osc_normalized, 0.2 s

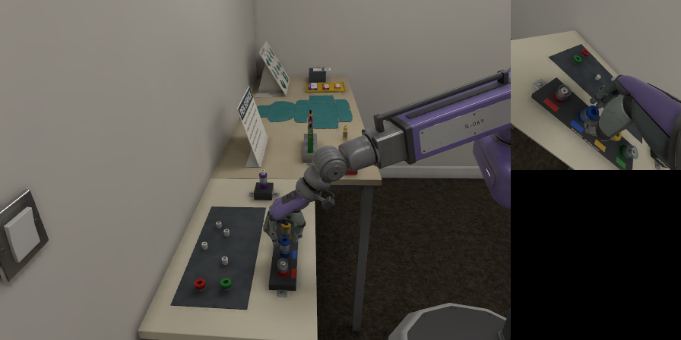R 612 266 66, -1 -1 -100, 96 27 -1, 33, tips 15 24 122, 24 71 123, 6 71 123, -9 31 78, -19 32 70. Base. Camera 423 1030 671, 28 -84 -46, -96 -29 -6

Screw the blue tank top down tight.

[0.002, -0.004, -0.004, -0.003, -0.002, 0.540, 0.30, 0.000, 0.000, 0.000, 0.000, 0.000, 0.000, 0.000, 0.000, 0.000, 0.000, 0.000, 0.000, 0.000, 0.000, 0.000, 0.000, 0.000, 0.000]
